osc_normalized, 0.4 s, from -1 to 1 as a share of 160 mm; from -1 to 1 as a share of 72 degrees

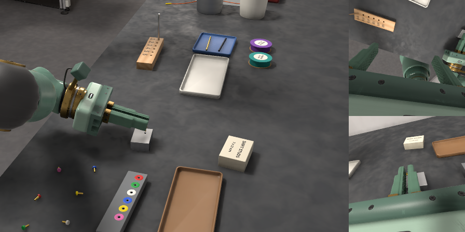R 564 -8 45, 97 -1 -25, 0 -100 1, 6. L 526 242 242, 0 0 -100, 0 -100 0, 110. Camera 679 -782 563, -6 84 -54, 100 9 3

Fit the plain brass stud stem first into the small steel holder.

[-0.003, 0.005, -0.019, 0.000, 0.000, 0.000, 0.92, 0.000, 0.000, 0.000, 0.000, 0.000, 0.000, -1.00]
